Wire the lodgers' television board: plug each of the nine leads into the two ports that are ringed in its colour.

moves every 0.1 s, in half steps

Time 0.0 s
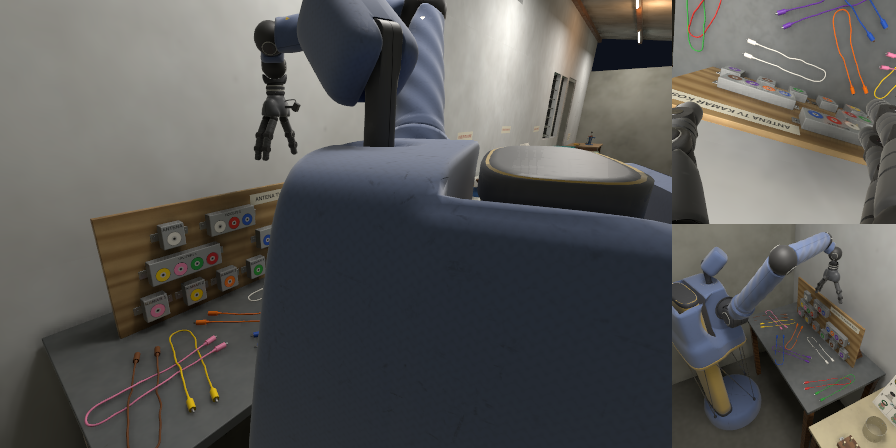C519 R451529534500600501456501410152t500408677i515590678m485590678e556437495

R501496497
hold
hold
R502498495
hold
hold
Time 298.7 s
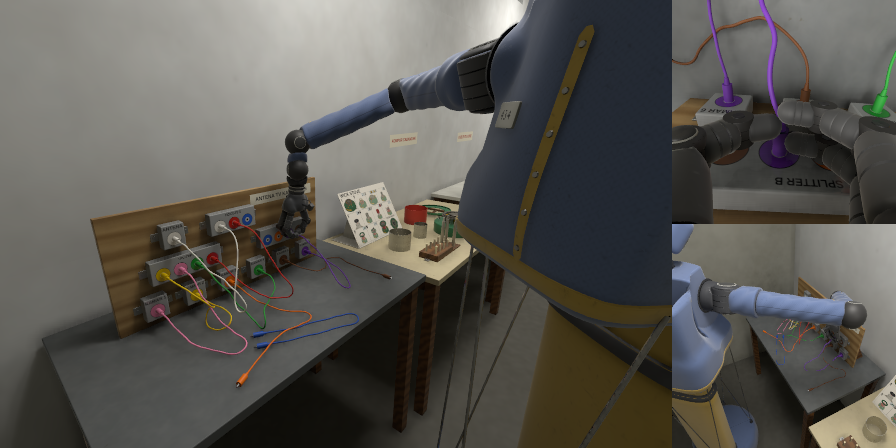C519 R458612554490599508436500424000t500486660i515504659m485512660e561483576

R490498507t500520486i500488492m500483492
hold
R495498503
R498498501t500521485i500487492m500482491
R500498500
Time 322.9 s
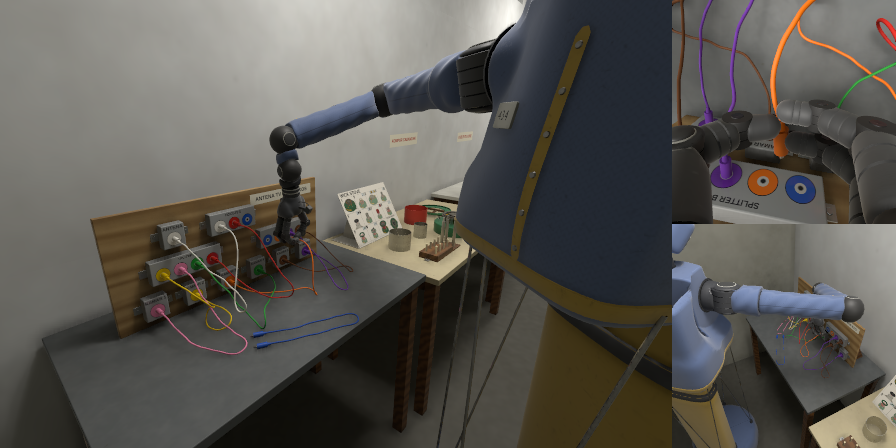C519 R460608531500599516438512423000t500485660i515503661m485512661e546487572

R471520571503506501500t500516489i500488492m500486492
R472520548t500518488i500487491m500484491
R475516527e483500497
R485508509t500519487i500486490m500483491
hold
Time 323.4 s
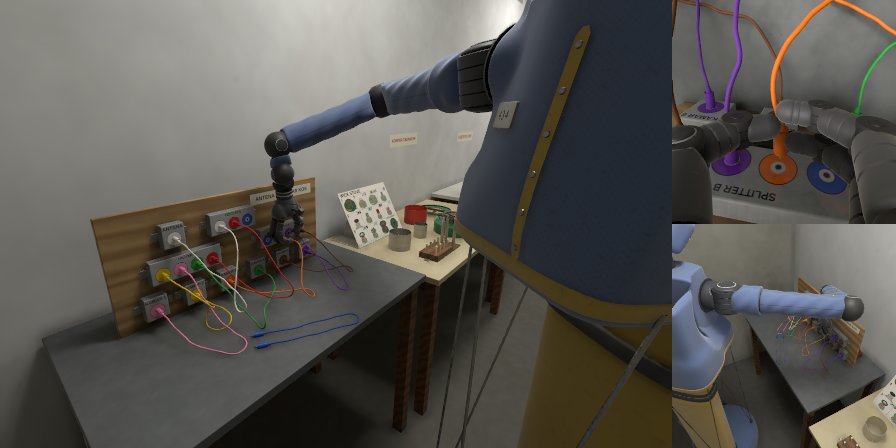C519 R454612541500599516437513423000t500486660i515502660m485512661e543487571

Ri500487491
Rt500518488m500484492
hold
hold
hold
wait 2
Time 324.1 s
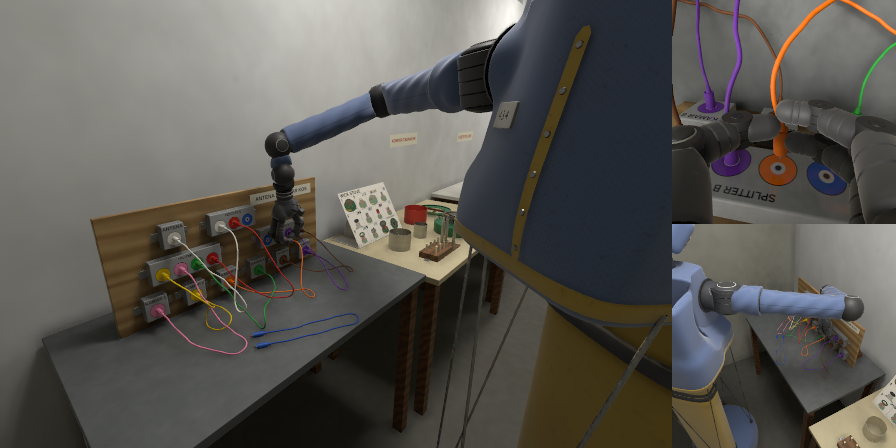C519 R454612541500599517437513423000t500485660i515502660m485512661e543487571

R497494499501506502500
R492494502499512503500
R491494504499512503500
R493496503500508500500
R495496503500504500500
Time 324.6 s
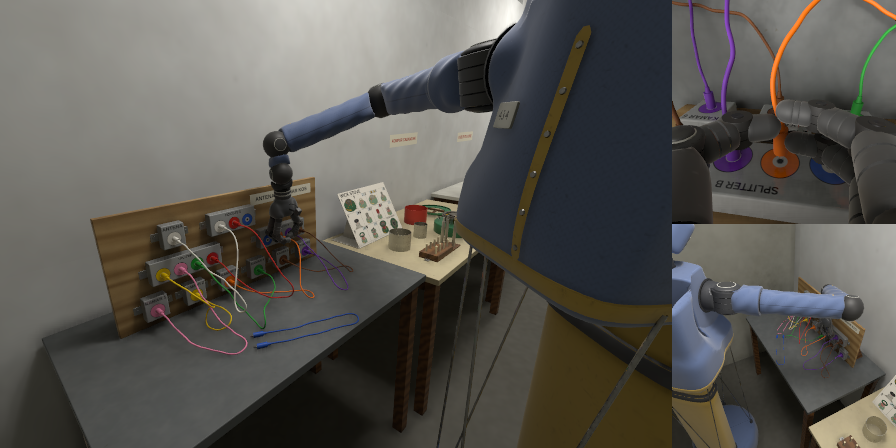C519 R452612542500599516431512428000t500485660i515502660m485512661e542487571

R494496505
R494496507
R493496508
R489496510t500520485i500485489m500482490
R487496510t500522484i500484488m500481489
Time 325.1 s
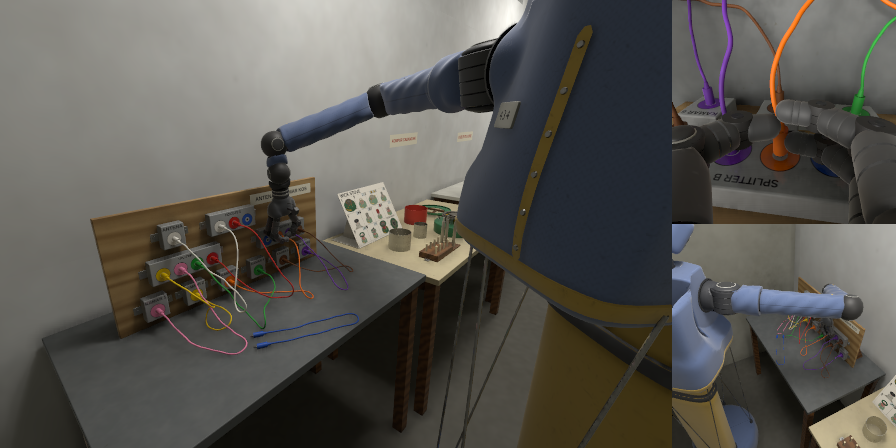C519 R450612544500599516431512429000t500485660i515502660m485511660e541487571

R488496512t500524482i500482487m500479488
R486498513
R489498510
Rm500479488
R495496504
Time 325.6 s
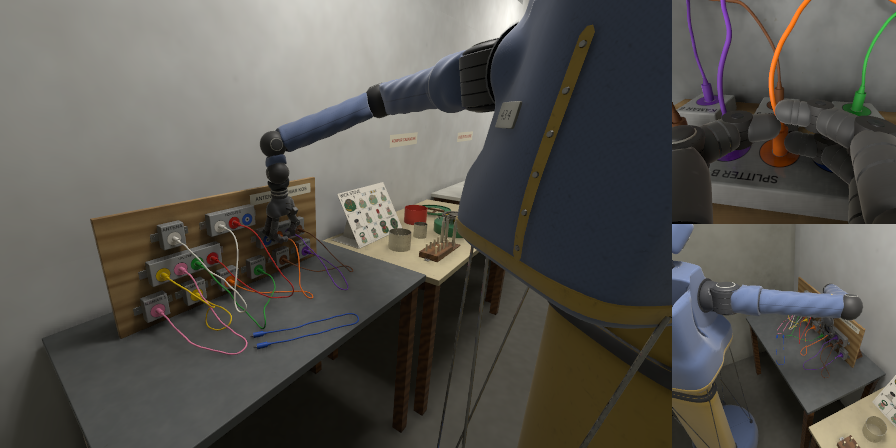C519 R449612544500599516431512428000t500485660i515502660m485511660e541487570

R500496500
hold
R500496500
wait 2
Rt500522484i500486489m500482489
Rt500511491i500499495m500492495
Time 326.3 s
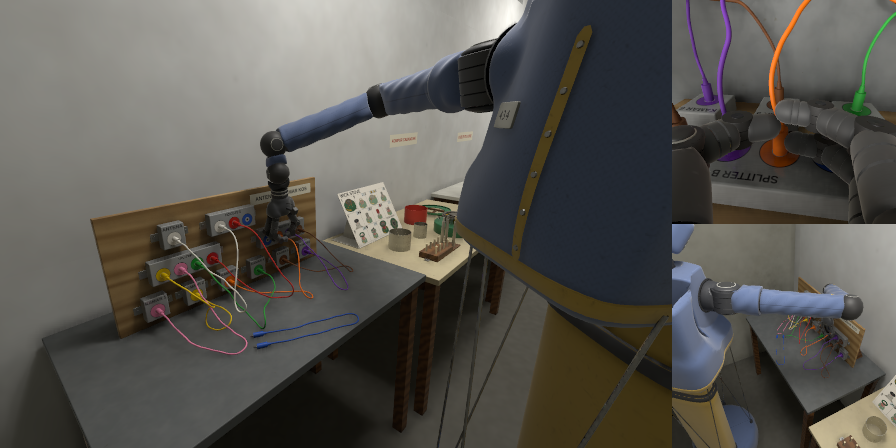C519 R449612544500599517431512429000t500485660i515502660m485511660e541487571

Rt500497497i500514499m500505499
Rt500492499i500519500m500510500
Rt500491500i500518501m500511501
Rt500492501i500510501m500507501
Rt500497500i500503500
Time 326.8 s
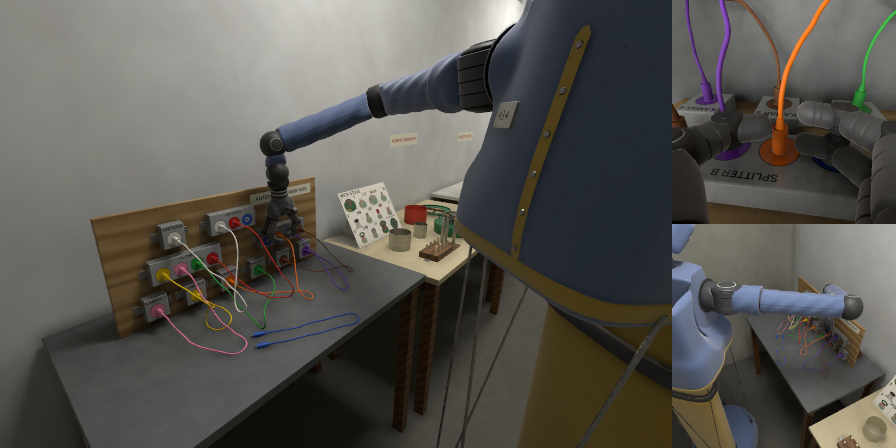C519 R449612545500599516431512429020t500478659i515521660m485521660e541487571

Rt500501500
R507486492t500501500
R516468482t500501500m500499500
R532458459
R555462433
